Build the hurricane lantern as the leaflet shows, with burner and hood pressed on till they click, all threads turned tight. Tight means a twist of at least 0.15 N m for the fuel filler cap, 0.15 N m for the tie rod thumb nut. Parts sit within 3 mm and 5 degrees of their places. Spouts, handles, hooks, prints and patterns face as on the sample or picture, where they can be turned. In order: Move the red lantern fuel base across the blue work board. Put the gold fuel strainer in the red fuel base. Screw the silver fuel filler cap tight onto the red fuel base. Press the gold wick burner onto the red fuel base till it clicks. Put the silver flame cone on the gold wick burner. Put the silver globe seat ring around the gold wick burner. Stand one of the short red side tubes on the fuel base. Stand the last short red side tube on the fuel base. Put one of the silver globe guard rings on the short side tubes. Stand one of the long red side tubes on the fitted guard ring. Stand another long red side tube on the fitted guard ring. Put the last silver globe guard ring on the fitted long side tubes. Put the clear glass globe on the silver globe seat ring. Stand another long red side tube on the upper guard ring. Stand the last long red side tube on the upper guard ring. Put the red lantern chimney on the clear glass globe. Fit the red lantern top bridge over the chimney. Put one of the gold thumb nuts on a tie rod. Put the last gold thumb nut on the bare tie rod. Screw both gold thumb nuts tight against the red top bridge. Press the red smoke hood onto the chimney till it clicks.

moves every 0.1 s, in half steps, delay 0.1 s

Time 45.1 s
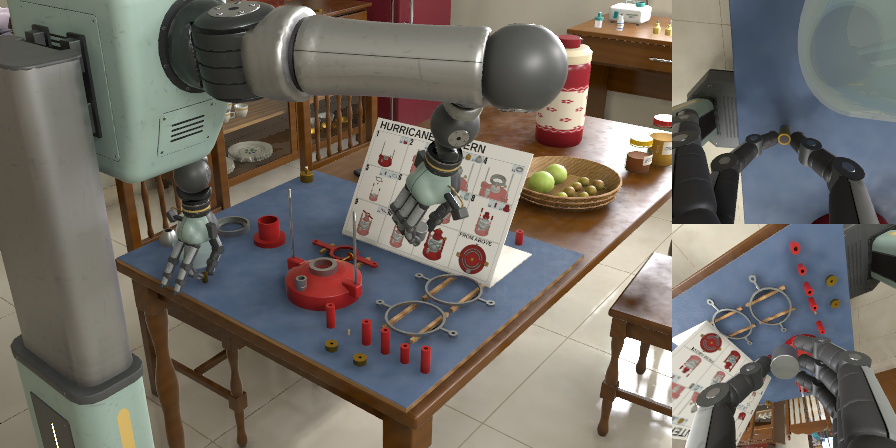C526 R538650550483593534411501454027t500478645i523520647m500523647r477520647e553555456 L426706614501600501565499576010t500515645i523409638m500487646r477408637e378585647

L502476498t500495498i500503502m500508497r500507504
L516470490500492500500t500495498i500502501
L538472481500484500500i500502501m500509497r500506503
L565474473500474500500t500494498i500503501r500506503e568504499
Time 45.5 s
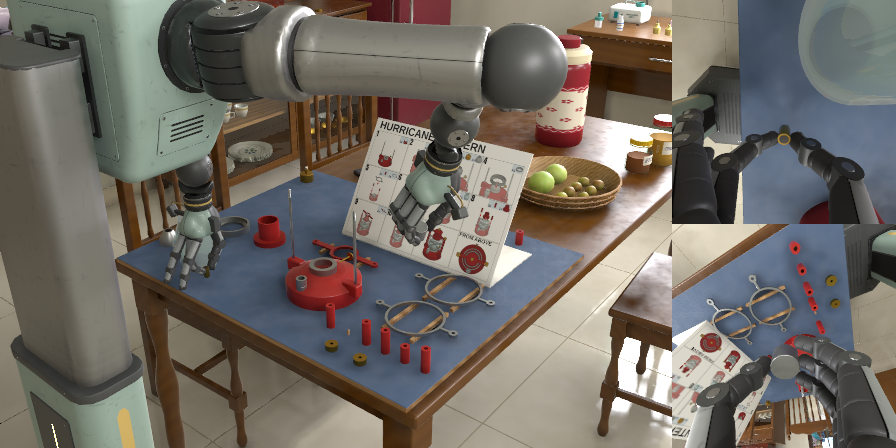C526 R538650550483593534411501454027t500478645i523520647m500523647r477520647e553555456 L428701612501600501561499579009t500514645i523411640m500487646r477415642e379584648

L583470464500466502500i500504502r500505503
L595466460500462502500i500505503m500510497
L597464456502462502500t500493497i500506503m500511495r500502501
L597464456502460500500t500492497m500512495
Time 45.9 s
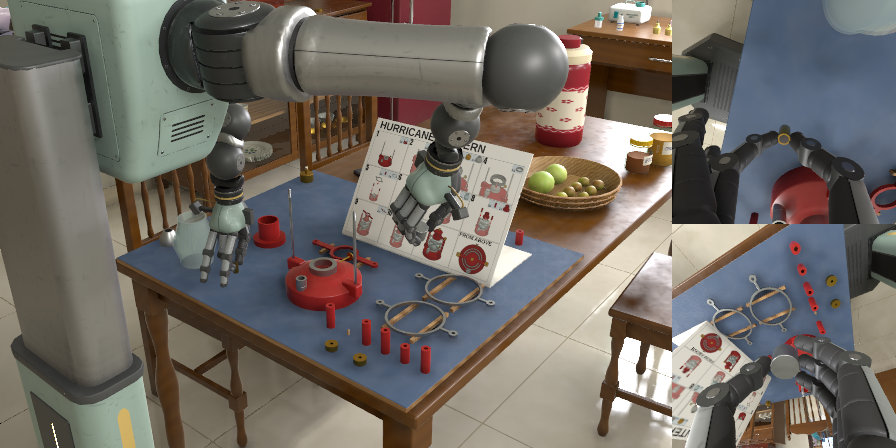C526 R538650550483593534411500454027t500478645i523520647m500523647r477520647e553555456 L448695604500600501539499592009t500514645i523416642m500488646r477421645e396586646

L597464456500458500500
L593466458500460502500i500503501r500501500e595494466
L589466460500464502500i500503501e601474464
L575472467502470500500e585466468
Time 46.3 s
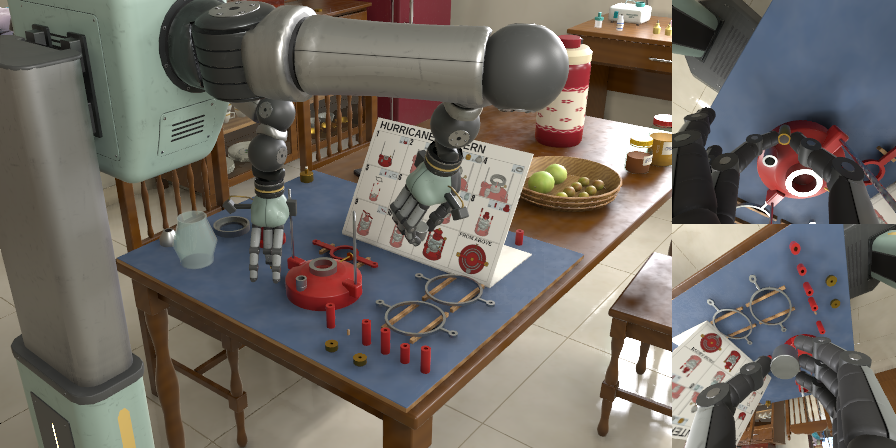C526 R538650550483593534411501454027t500478645i523520647m500523647r477520647e553555456 L469687595498600501510499600009t500514644i523421644m500488646r477422645e417587639

L557478475500474500500e565470471
L538492483500482500500e542480479
L520512490500490498500
L506518496
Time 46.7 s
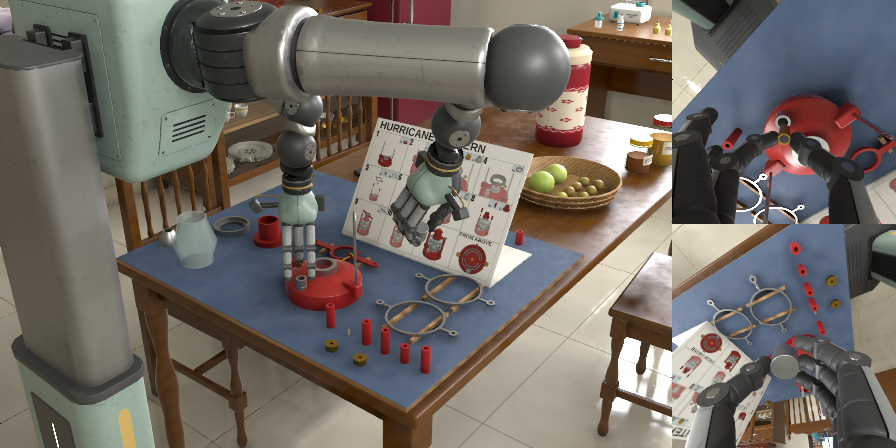C526 R538650550483593534411500454027t500478645i523520647m500523647r477520647e553555456 L481684589498600501493499600009t500514644i523423645m500488646r477423645e433581633

L500510500
hold
hold
L496498498500500500500
L496500500498500502500
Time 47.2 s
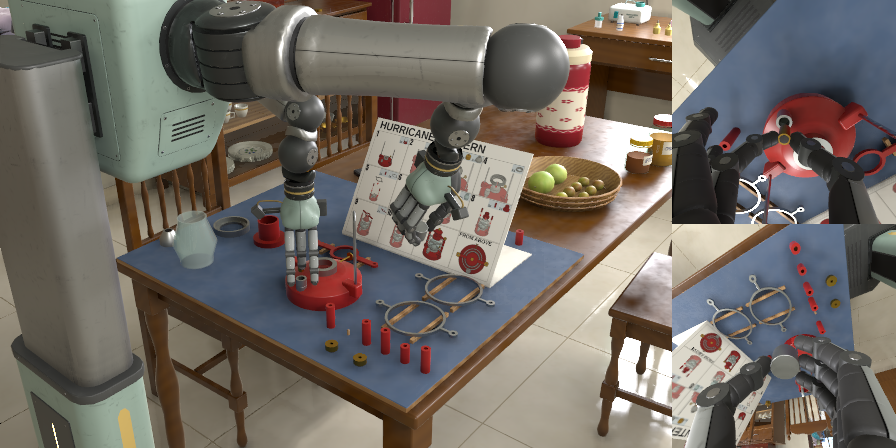C526 R538650550483593534411501454027t500478645i523520647m500523647r477520647e553555456 L482686589499600501492499600009t500514644i523423645m500488646r477423645e433582632

L496506502492500504500
L498510502492500506500
L498510500
L498510500
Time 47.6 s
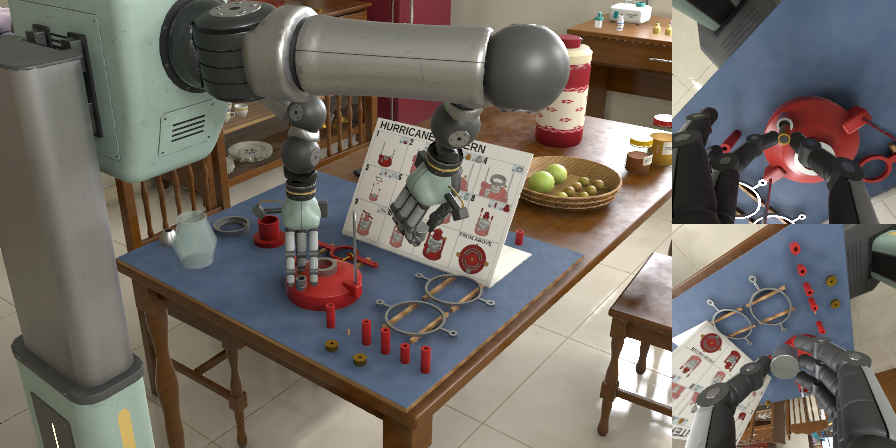C526 R538650550483593534411501454027t500478645i523520647m500523647r477520647e553555456 L482688590496600497492503600009t500514644i523423645m500488646r477423645e433583631

L496510500
L496508500
L496508500
L498508500
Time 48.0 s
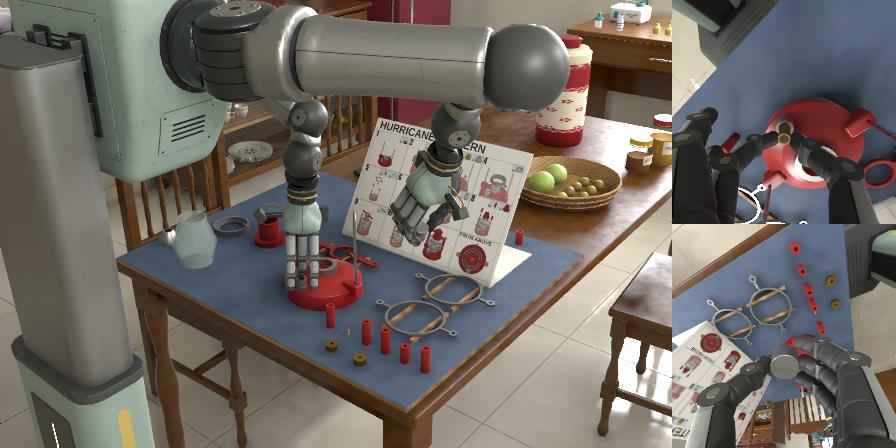C526 R538650550483593534411501454027t500478645i523520647m500523647r477520647e553555456 L482690590495600497492503600009t500514644i523423645m500488646r477423645e433585631

hold
L498502500
hold
hold
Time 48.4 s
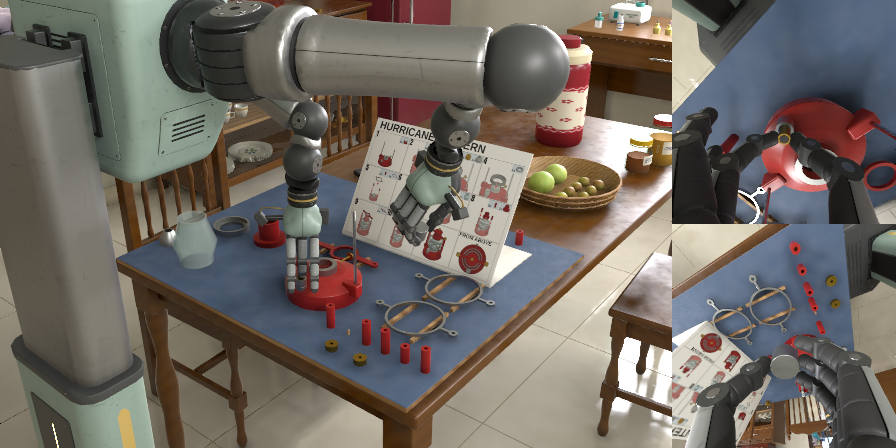C526 R538650550483593534411501454027t500478645i523520647m500523647r477520647e553555456 L482691590495600497492503600009t500514644i523423645m500488646r477423645e433585630

hold
L496498500
hold
L498506500
L498512500
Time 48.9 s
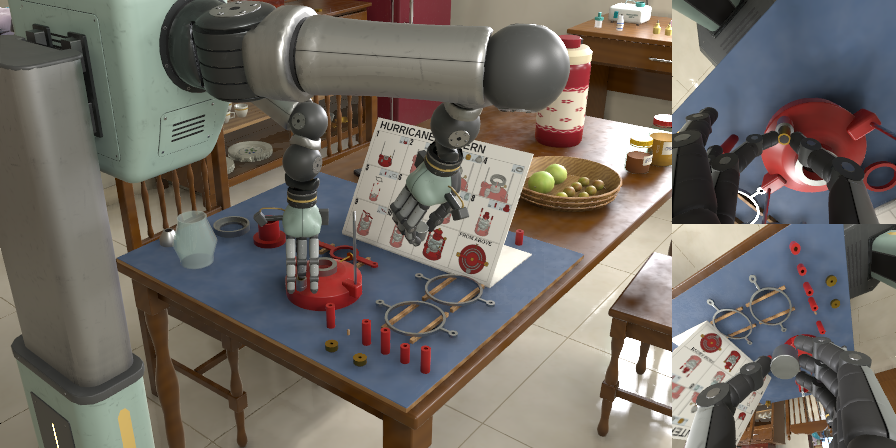C526 R538650550483593534411501454027t500478645i523520647m500523647r477520647e553555456 L482692590495600497492503600009t500514644i523423645m500488646r477423645e433585630

L496510500
hold
hold
Lt500496498m500506498
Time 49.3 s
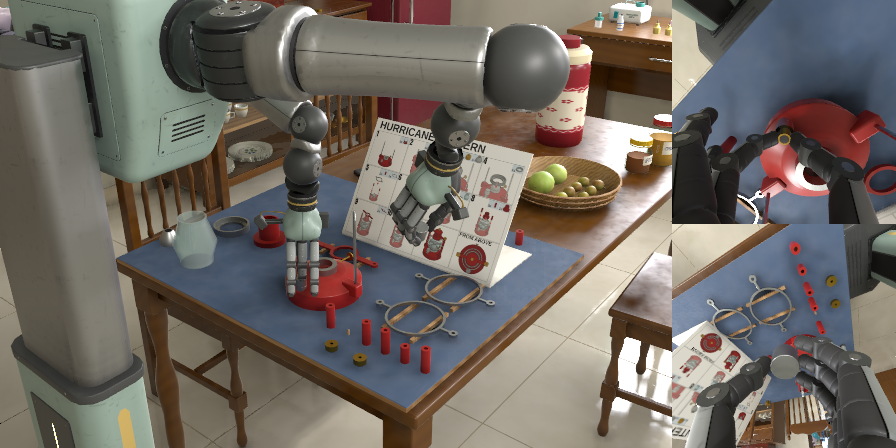C526 R538650550483593534411501454027t500478645i523520647m500523647r477520647e553555456 L482693590495600497492503600008t500514645i523423645m500488646r477423645e433586630

Lt500499500m500500501
Lt500501500m500499500
hold
Lt500501500m500500499
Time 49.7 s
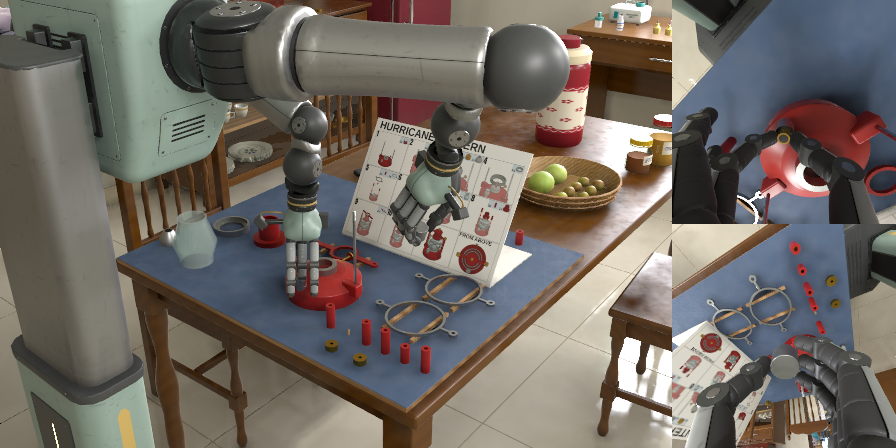C526 R538650550483593534411501454027t500478645i523520647m500523647r477520647e553555456 L481694590495600497492503600012t500515645i523423645m500486647r477423645e433587630

Lt500502500i500498499m500499499r500498499
Lt500506500i500497499m500495500r500497499
Lt500510500i500488494m500491500r500486493
Lt500511500i500486492m500489501r500483491
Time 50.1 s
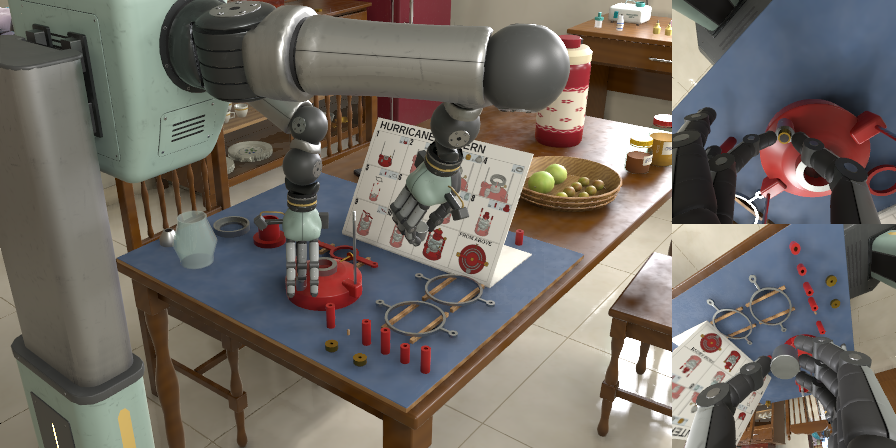C526 R538650550483593534411501454027t500478645i523520647m500523647r477520647e553555456 L481694590495600497492503600018t500519645i523420644m500483646r477420644e433587630

Lt500510500i500486492m500490500r500484490
Lt500507500i500487491m500493500r500489492
Li500490492r500495496
Lr500496497
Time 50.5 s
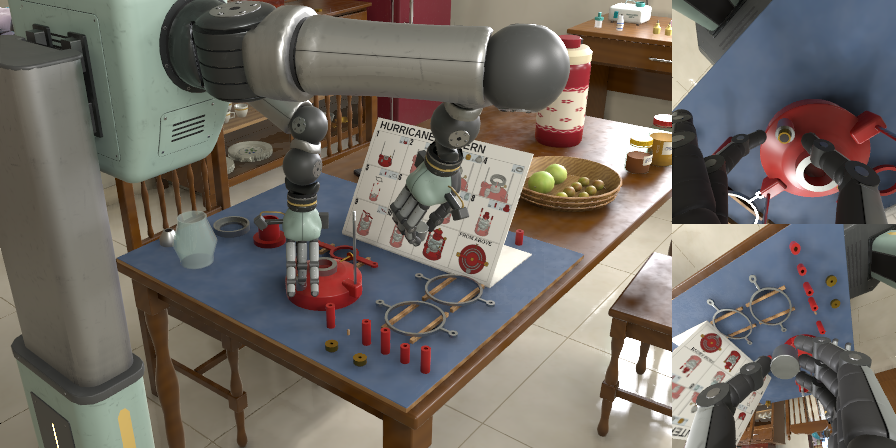C526 R538650550483593534411501454027t500478645i523520647m500523647r477520647e553555456 L481694590495600497492503600039t500529645i523402633m500472646r477402634e433587630

Lr500496496
Li500496496
Li500496496r500496496
Lr500496496
hold
L498484500
L498460500i500496496
L498434502500500498500
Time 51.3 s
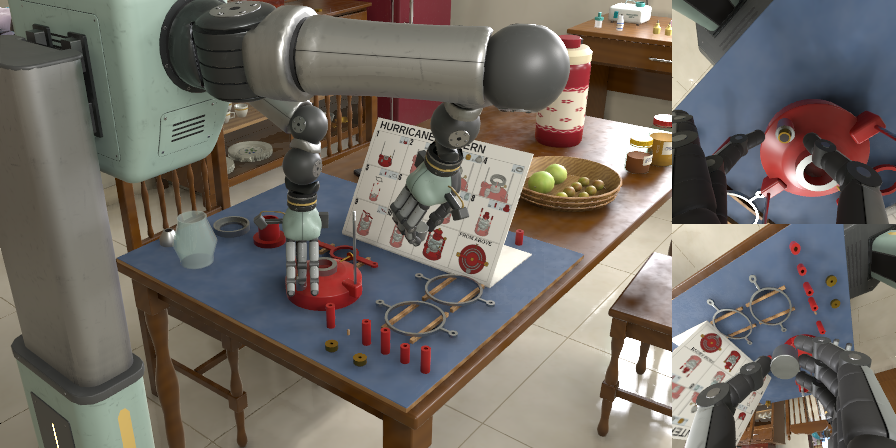C526 R538650550483593534411501454027t500478645i523520647m500523647r477520647e553555456 L482692590495600497492503600042t500531645i523402633m500471646r477401632e433586630

L500410504500502496500e498442524
L510406520502514488500e489424532
L523418544503530472500i500496496e457432545
L527450561497542460500e415462556
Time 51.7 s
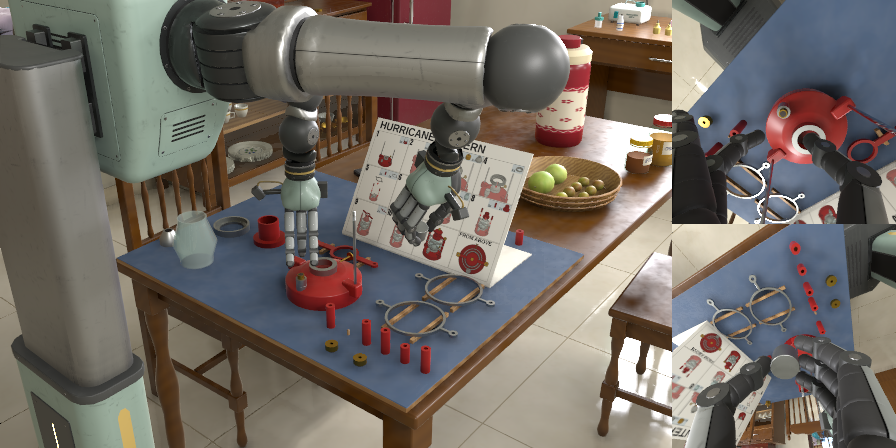C526 R538650550483593534411500454027t500478645i523520647m500523647r477520647e553555456 L483675592500600498497502600042t500531645i523402633m500471646r477401632e431574636

L523478570493548454500e381488560
L501496574489552450500e353506553
L469502567485554450500
L443516559481552454500i500496496
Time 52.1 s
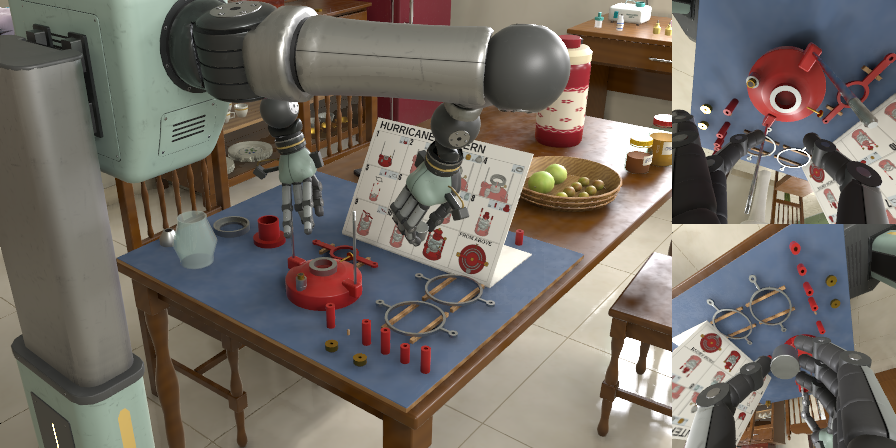C526 R538650550483593534411500454027t500478645i523520647m500523647r477520647e553555456 L487668608534593485538502593042t500531645i523403634m500471646r477401632e397570650

L431540549477546458500
L441568537481534468500
L466596521488520482500
L488602506496508494500
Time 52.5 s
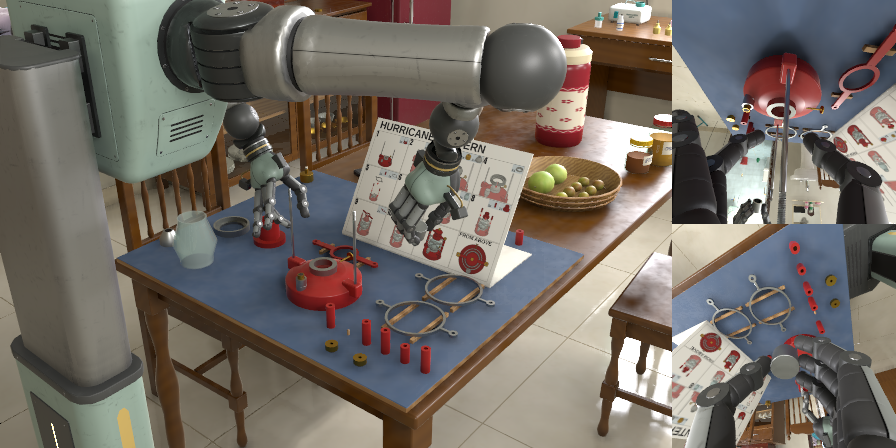C526 R537650550483593534411501454027t500478645i523520647m500523647r477520647e553555456 L476676617548578461563500578042t500531645i523403634m500471646r477401632e379576650

L498594500500502498500i500496497e536550485
L498574500
L496556498
L496532498i500496496
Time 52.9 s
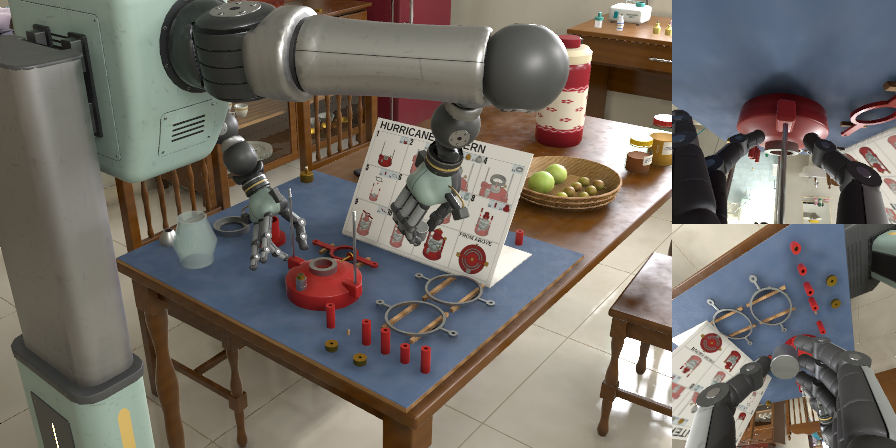C526 R538650550483593534411500454027t500478645i523520647m500523647r477520647e553555456 L475698618549576458566499575042t500531645i523401632m500471646r477401632e386589646

L498510498
L498502500i500496497
Li500497498
Li500497497
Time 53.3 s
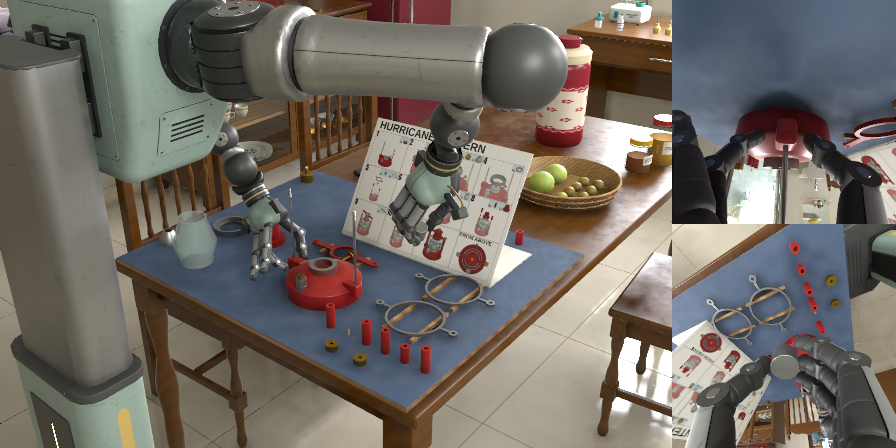C526 R538650550483593534411501454027t500478645i523520647m500523647r477520647e553555456 L475701618549576458566499575042t500531645i523400632m500471646r477401632e386590646

R488500502498492500500
R472500503496478498500 Li500498498
R452502509496460496500
R434506515494444492500
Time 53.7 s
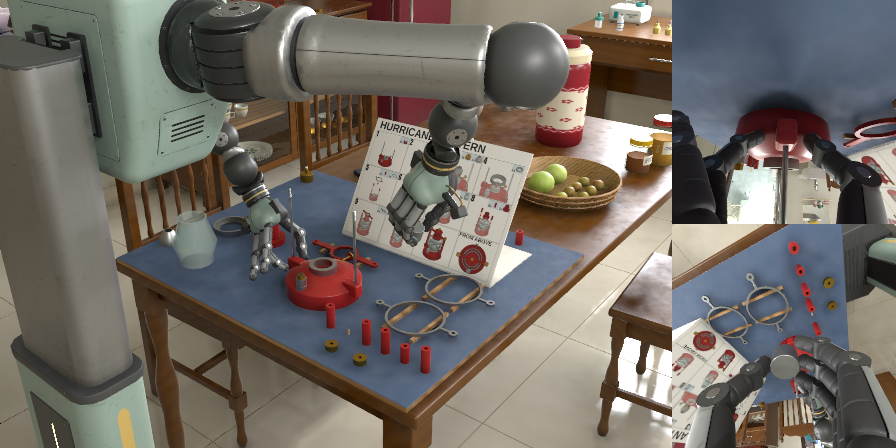C526 R535650550481593531415500447027t500478645i523520647m500523647r477520647e554555459 L475701618549576458566499575042t500531645i523400631m500471646r477401632e386590646

R422508518492436490500
R416508518492432490500e518482614 L498498500
R414510518492428490500
R416510516494430488500
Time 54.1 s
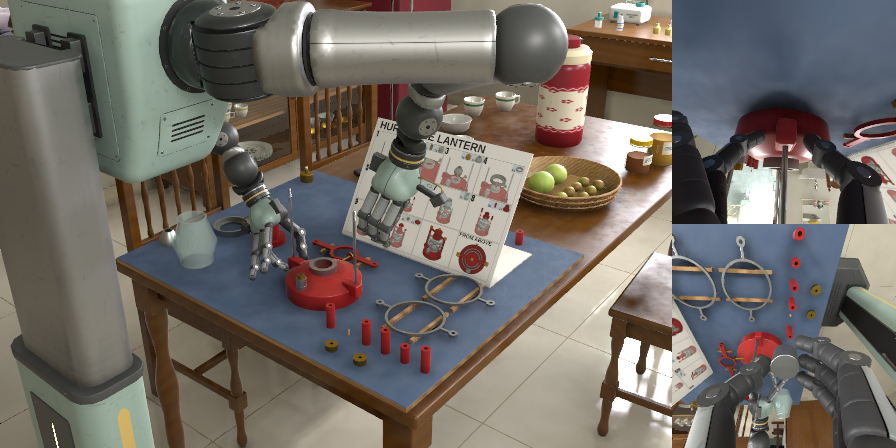C526 R517653554476596513455501411027t500478645i523520647m500523647r477520647e559552486 L475701618549576458566499575042t500531645i523399631m500471646r477401632e386590646

R418516524498428488500
R425524533498430488500
R433538547500430488500
R441552559502428488500e447518645
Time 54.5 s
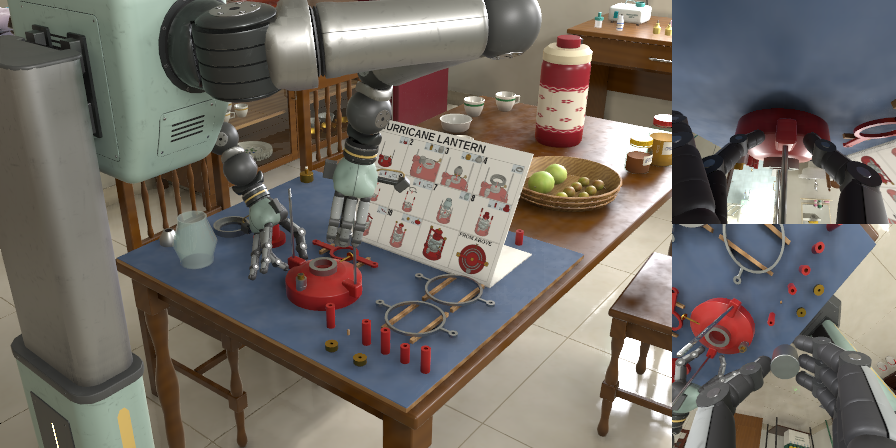C526 R501656559481598500501501400027t500478645i523520647m500523647r477520647e556552508 L475701618549576458566499575042t500531645i523399631m500471646r477401632e386590646

R449562565504430488500e437524633
R451564569506430488500e430530619 Le502502498
R451562567508432490500e426534601
R453562565510432490500e424534587
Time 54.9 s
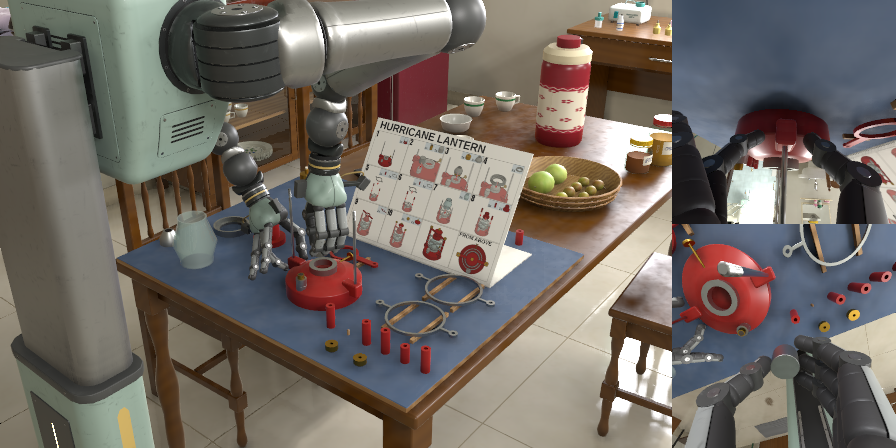C526 R490670574492600495553500415027t500478645i523520647m500523647r477520647e543557538 L475701618549576458566499575042t500531645i523399631m500471646r477401632e386590646

R461556557510440492500e433530567
R469546545508450494500e445520549
R477538532506466498500
R490534514504484500500
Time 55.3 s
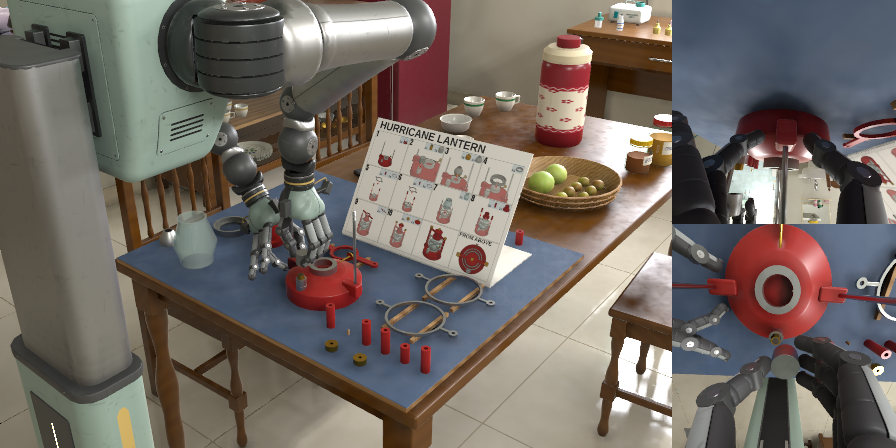C526 R481683588499600499586500448027t500478645i523520647m500523647r477520647e527564554 L475701618549576458566499575042t500531645i523399631m500471646r477401632e386590646

R498526502504494500500
R500512498
hold
hold
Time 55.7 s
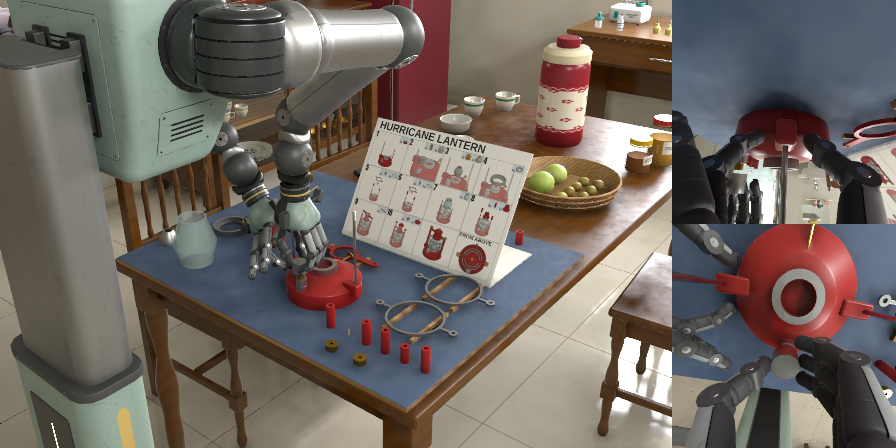C526 R479688590500600501589501455027t500478645i523520647m500523647r477520647e525567556 L475701618549576458566499575042t500531645i523399631m500471646r477401632e386590646

hold
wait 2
R502498494
hold
R502500496
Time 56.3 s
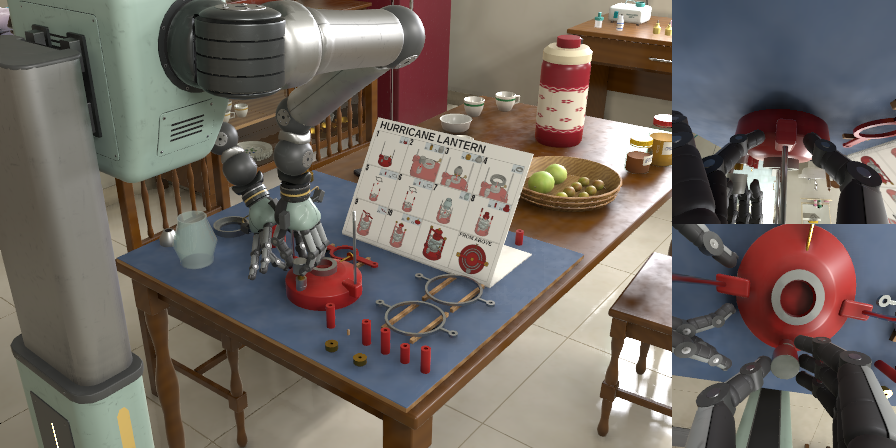C526 R479688590500600501589501455027t500478645i523520647m500523647r477520647e525567556 L475701618549576458566499575042t500531645i523399631m500471646r477401632e386590646

hold
hold
R500502496502500500500
R500506494504500500500e508516490
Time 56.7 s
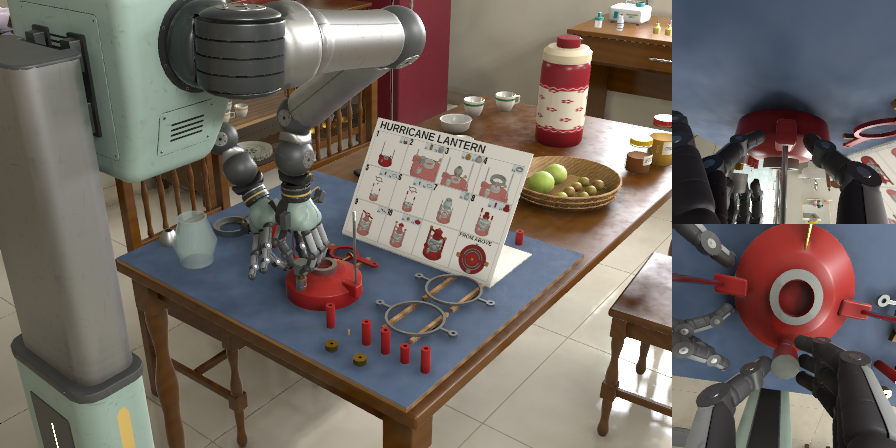C526 R480688590500600501589501455027t500478645i523520647m500523647r477520647e525567555 L475701618549576458566499575042t500531645i523399631m500471646r477401632e386590646

R498508494e510526486
R498510496e506522490
R502510498e500516496
R500508500
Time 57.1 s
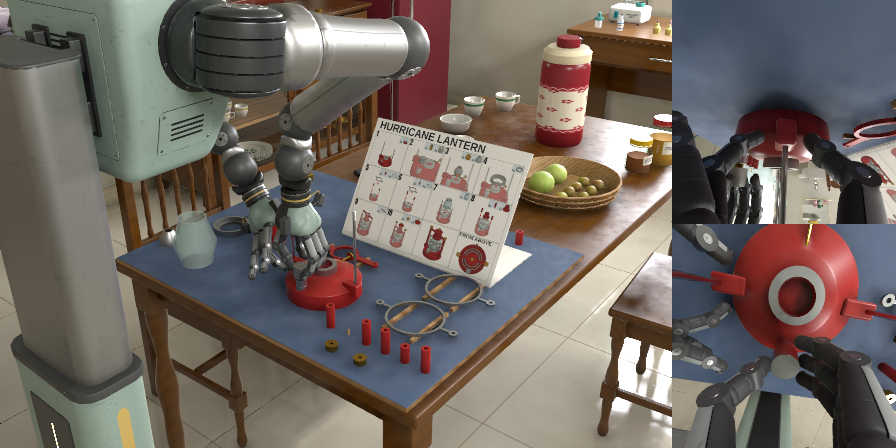C526 R480691589500600503589502455027t500478645i523520647m500523647r477520647e527571553 L475701618549576458566499575042t500531645i523399631m500471646r477401632e386590646

R500508498
R498508496
R500510496
R500510498
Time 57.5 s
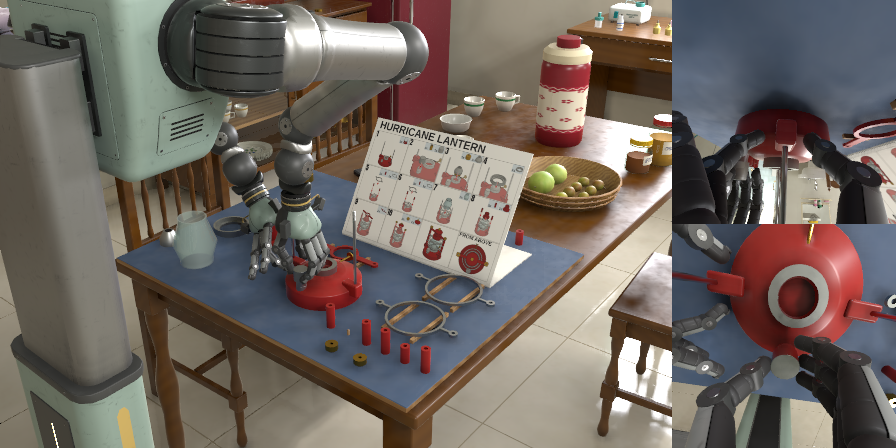C526 R480693589500600503589502455027t500478645i523520647m500523647r477520647e526573553 L475701618549576458566499575042t500531645i523399631m500471646r477401632e386590646

hold
hold
hold
R500500496500500498500
R500500496500508498500
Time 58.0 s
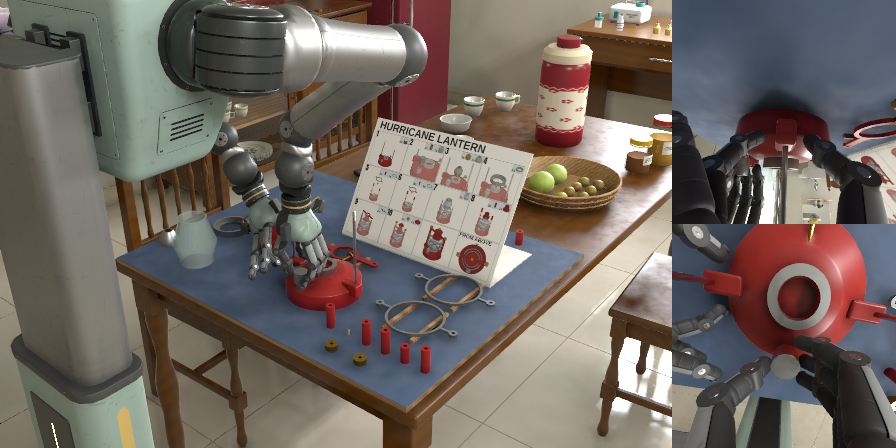C526 R480694589500600503589501455027t500478645i523520647m500523647r477520647e526574553 L475701618549576458566499575042t500531645i523399631m500471646r477401632e386590646

R500500498500546498500
R500500500500588500500 L500498498
R500500498500610502500
R500500498500612502500
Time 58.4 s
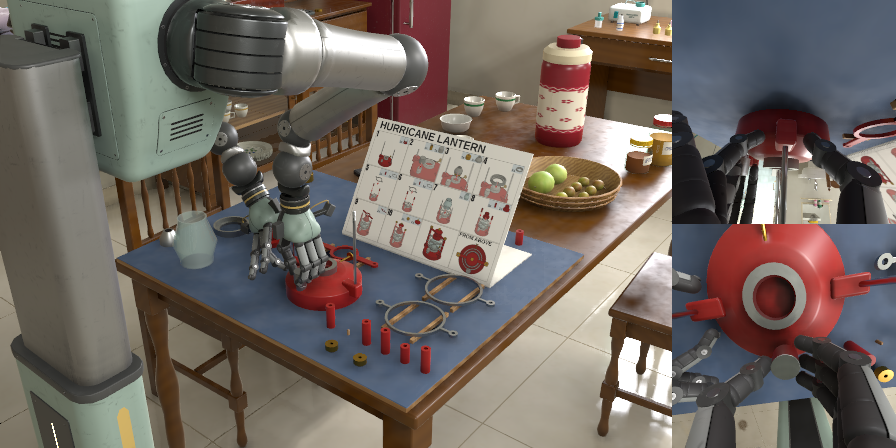C526 R480694589501600502560501420028t500478645i523520647m500523647r477520647e526578552 L475701618549576458566499575042t500531645i523399631m500471646r477401632e386590646

R500500498500612500500
R500500498500612500500
R502500498500612502500
R502498498502610502500
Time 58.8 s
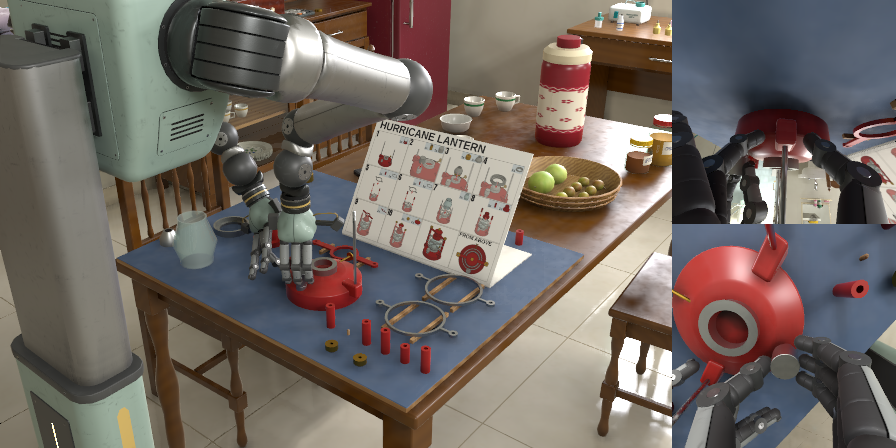C526 R480694589501600500480500402028t500478645i523520647m500523647r477520647e527587547 L475701618549576458566499575042t500531645i523399631m500471646r477401632e386590646

R500498498502612502500e502530480
R500500496500612500500
R500500496500610500500
R500498496500610500500e498512492
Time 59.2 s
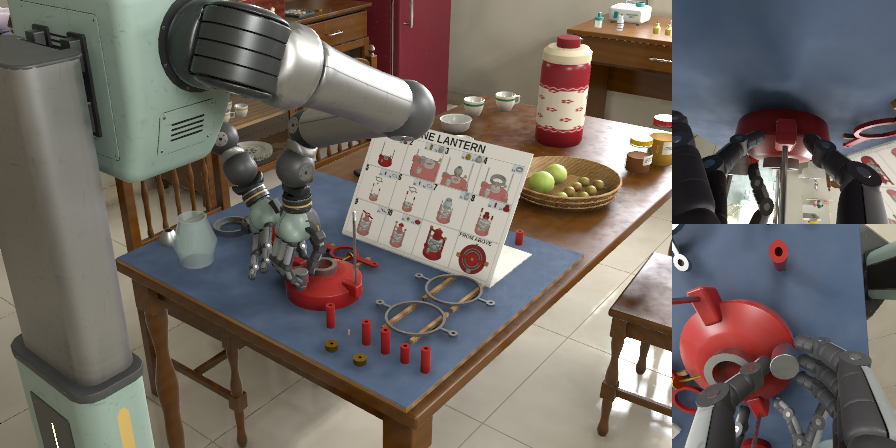C526 R480694589500600500408500460028t500478645i523520647m500523647r477520647e528596541 L475701618549576458566499575042t500531645i523399631m500471646r477401632e386590646

R500498496500612500500e500502498
R498500496500610500500e500498502
R498500496502614500500e500500500
R498498496502612500500e500502498
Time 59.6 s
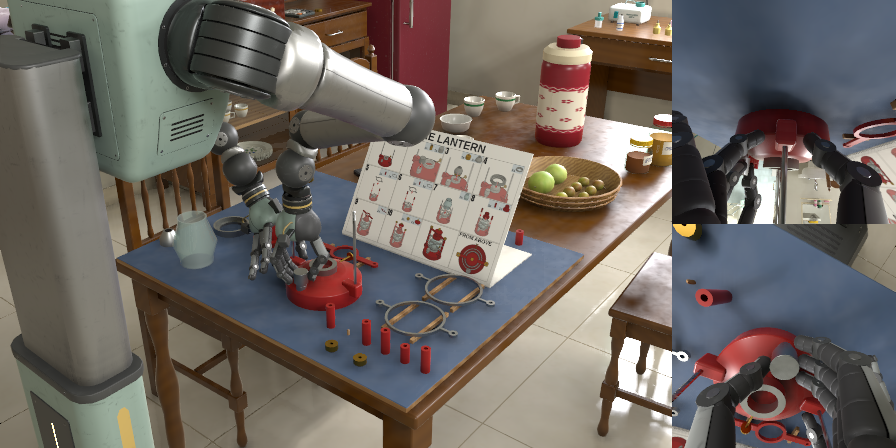C526 R480695589500600501409500542028t500477646i523520647m500523647r477520647e528596540 L475701618549576458566499575042t500531645i523399631m500471646r477401632e386590646

R498498496500612500500m500498500e500498502
R498498496500612500500e498502500
R498498498500612500500e498500502
R498500498500614500500t500503499e500500500
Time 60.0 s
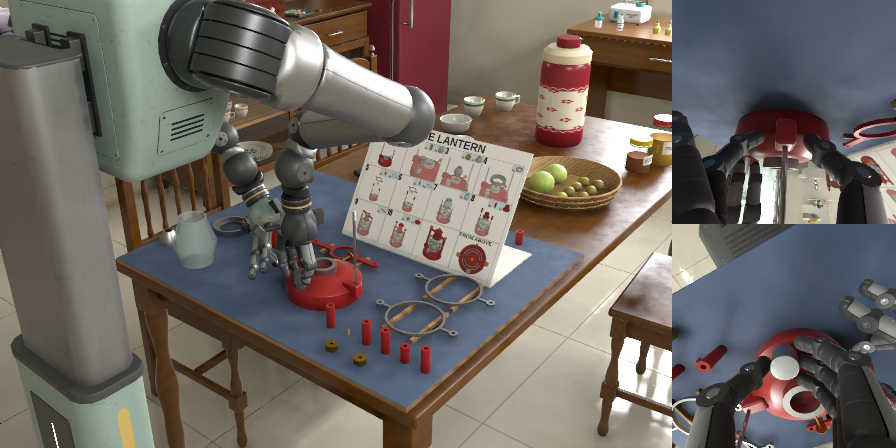C526 R480694589500600500463500593028t500477646i523520647m500523647r477520647e528596540 L475701618549576458566499575042t500531645i523399631m500471646r477401632e386590646

R500500498500610500500e500500500
R498498498502602500500
R500498498502564500500
R500498496500524500500
